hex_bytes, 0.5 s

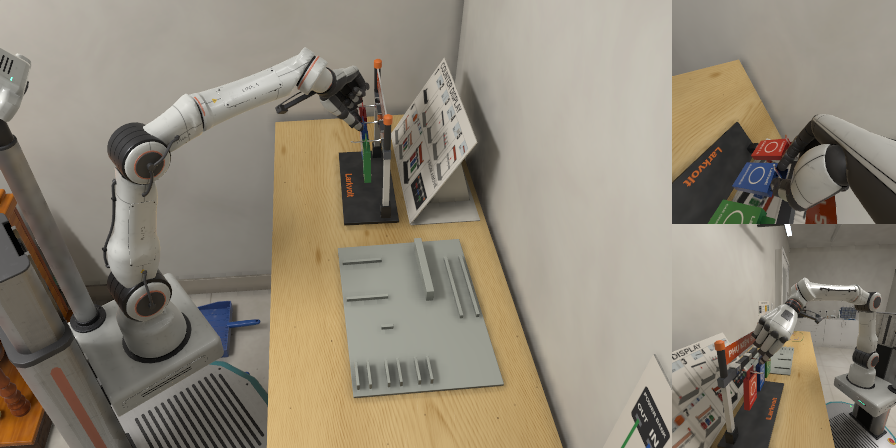R 24 935 1393, 54 84 2, -4 0 100, 4, tips 21 48 176, 22 85 178, 9 62 105, -14 57 94, -31 55 85. Base. Camera 1168, -2 68 73, 100 3 0

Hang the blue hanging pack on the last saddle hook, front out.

8BF7FE682800800800D7580176A7FF7ED8917FC800800800800800800800800800800800800
